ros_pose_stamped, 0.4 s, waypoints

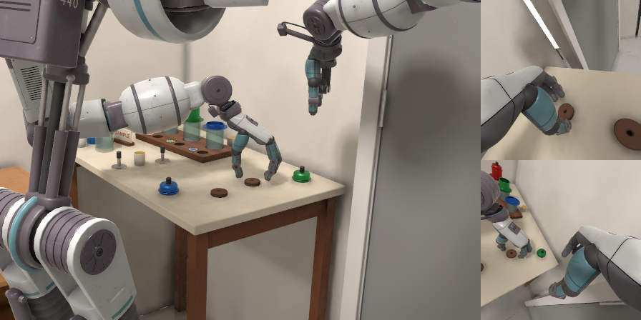R 585 -214 264, -1 0 -100, 96 29 -1, 50, tips 21 10 153, 21 106 155, 9 54 93. L 618 -31 36, -1 0 -100, -50 87 0, 58, tips 22 -18 153, 34 -97 155, 9 -96 154. Base. Camera -803 -813 581, 82 48 -30, 51 -86 4
right_pose: {position: {x: 0.5853, y: -0.2142, z: 0.2642}, orientation: {x: -0.597, y: -0.802, z: 0.000, w: 0.004}}
right_gripper: {position: 0.0500}
right_thumb: {thumb_x: 0.0215, thumb_y: 0.0096, thumb_z: 0.1533}
right_index: {index_x: 0.0211, index_y: 0.1056, index_z: 0.1545}
right_middle: {middle_x: 0.0085, middle_y: 0.0545, middle_z: 0.0926}
left_pose: {position: {x: 0.6176, y: -0.0308, z: 0.0359}, orientation: {x: 0.257, y: -0.966, z: 0.001, w: 0.005}}
left_gripper: {position: 0.0579}
left_thumb: {thumb_x: 0.0216, thumb_y: -0.0183, thumb_z: 0.1533}
left_index: {index_x: 0.0341, index_y: -0.0969, index_z: 0.1548}
left_middle: {middle_x: 0.0092, middle_y: -0.0963, middle_z: 0.1544}
base: {forward: 0.0000, left: 0.0000, turn_left: 0.000}

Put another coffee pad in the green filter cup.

right_pose: {position: {x: 0.5853, y: -0.2143, z: 0.2643}, orientation: {x: -0.597, y: -0.803, z: 0.000, w: 0.004}}
right_gripper: {position: 0.0503}
right_thumb: {thumb_x: 0.0215, thumb_y: 0.0098, thumb_z: 0.1533}
right_index: {index_x: 0.0212, index_y: 0.1058, index_z: 0.1545}
right_middle: {middle_x: 0.0086, middle_y: 0.0545, middle_z: 0.0924}
left_pose: {position: {x: 0.6175, y: -0.0306, z: 0.0185}, orientation: {x: 0.258, y: -0.966, z: 0.001, w: 0.004}}
left_gripper: {position: 0.0439}
left_thumb: {thumb_x: 0.0217, thumb_y: -0.0248, thumb_z: 0.1533}
left_index: {index_x: 0.0341, index_y: -0.0876, index_z: 0.1548}
left_middle: {middle_x: 0.0092, middle_y: -0.0881, middle_z: 0.1544}
base: {forward: -0.0001, left: -0.0001, turn_left: 0.000}
